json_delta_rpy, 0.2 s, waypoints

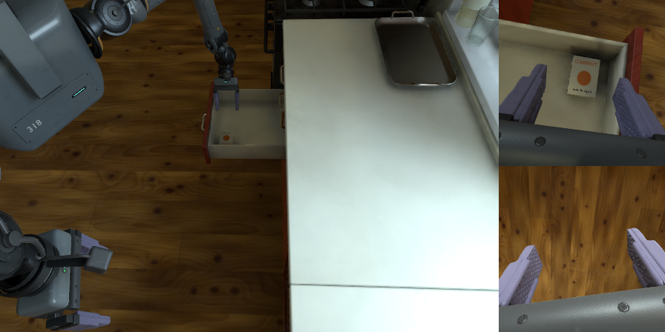R 554 -221 1162, 9 14 -99, 76 -65 -3, 94. L 152 532 621, 36 -52 -78, -83 -56 -1, 74. Camera 827 -167 1675, -34 41 -84, 81 59 -4

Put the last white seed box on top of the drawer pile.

{"right": {"position": {"x": 0.1, "y": -0.2, "z": 0.2}, "rotation": {"roll": 0.0, "pitch": 0.0, "yaw": -0.1}}, "left": {"position": {"x": -2.4, "y": 8.9, "z": 20.0}, "rotation": {"roll": -0.3, "pitch": 0.0, "yaw": -0.1}}}
